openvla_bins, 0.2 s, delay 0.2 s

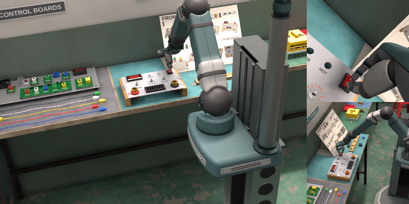R 80 -172 2092, 6 83 56, -23 -53 82, 0, tips 16 36 124, 16 56 125, 6 43 74. Base. Camera 1117, -6 -83 -56

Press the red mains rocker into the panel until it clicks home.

128 132 131 128 128 128 0 128 128 128 128 129 128 128 128 127 128 128 128
